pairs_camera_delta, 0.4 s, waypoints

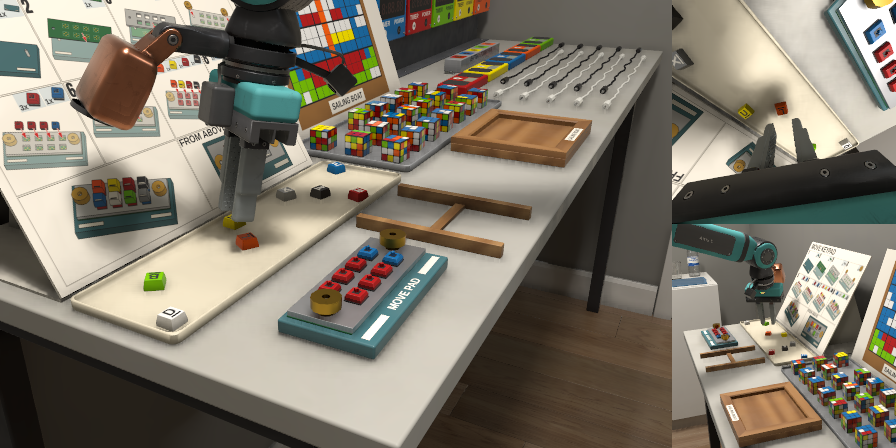R -97 -20 651, -18 94 29, 51 34 -79, 23. Camera 293, -1 -92 -40

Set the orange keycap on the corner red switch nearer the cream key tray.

position x=+1 y=+24 z=+12 rotation rx=+0.0 ry=+0.1 rz=+0.0
